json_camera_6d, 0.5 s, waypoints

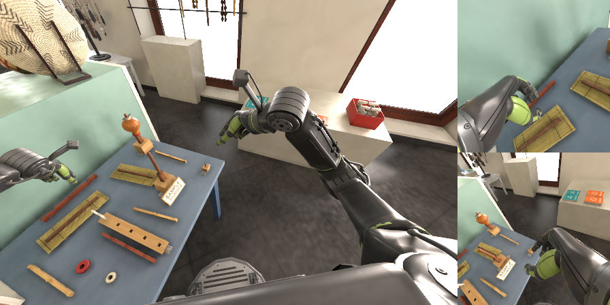R -23 -47 461, -68 53 50, 11 -60 79, 19, tips 15 23 124, 15 71 125, 6 43 74, -10 40 66, -22 39 60. L -610 104 593, 0 67 75, 82 43 -38, 19, tips 15 -31 123, 24 -65 124, 6 -65 124, -10 -40 65, -21 -39 58. Base. Head -8 48. Camera 1416, 0 -67 -74
{"right": {"position": [-0.023, -0.047, 0.461], "rotation": [-0.722, -0.596, -0.352, 0.110, -0.600, 0.793], "gripper": 0.019, "thumb": [0.015, 0.023, 0.124], "index": [0.015, 0.071, 0.125], "middle": [0.006, 0.043, 0.074], "ring": [-0.010, 0.040, 0.066], "little": [-0.022, 0.039, 0.060]}, "left": {"position": [-0.610, 0.104, 0.593], "rotation": [0.572, -0.612, 0.546, 0.820, 0.426, -0.382], "gripper": 0.019, "thumb": [0.015, -0.031, 0.123], "index": [0.024, -0.065, 0.124], "middle": [0.006, -0.065, 0.124], "ring": [-0.010, -0.040, 0.065], "little": [-0.021, -0.039, 0.058]}, "base": [0.000, 0.000, 0.000], "head": [-0.141, 0.833]}

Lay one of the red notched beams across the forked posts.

{"right": {"position": [-0.023, -0.047, 0.461], "rotation": [-0.721, -0.596, -0.353, 0.109, -0.600, 0.793], "gripper": 0.019, "thumb": [0.015, 0.024, 0.124], "index": [0.015, 0.071, 0.125], "middle": [0.006, 0.043, 0.074], "ring": [-0.010, 0.041, 0.066], "little": [-0.021, 0.039, 0.059]}, "left": {"position": [-0.712, 0.139, 0.630], "rotation": [0.360, -0.693, 0.624, 0.933, 0.269, -0.239], "gripper": 0.022, "thumb": [0.015, -0.028, 0.125], "index": [0.023, -0.065, 0.125], "middle": [0.006, -0.065, 0.125], "ring": [-0.010, -0.040, 0.066], "little": [-0.021, -0.039, 0.059]}, "base": [0.000, 0.000, 0.000], "head": [-0.140, 0.833]}
